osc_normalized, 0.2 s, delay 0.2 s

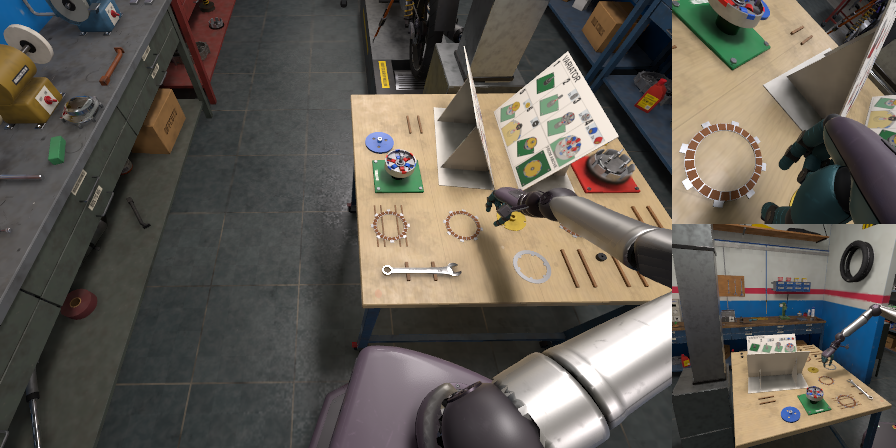R 670 -77 101, 0 0 -100, 86 52 0, 22, tips 15 21 125, 15 72 126, 6 44 74, -10 40 66, -21 39 60. Base. Camera 8 175 907, 50 18 -85, 34 -94 0

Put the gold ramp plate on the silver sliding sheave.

[0.000, 0.000, 0.000, 0.000, 0.000, 0.000, 0.55, 0.000, 0.000, 0.000, 0.000, 0.000, 0.000, 0.000, 0.000, 0.000, 0.000, 0.000, 0.000, 0.000, 0.000, 0.000, 0.131, -0.224, 0.084]
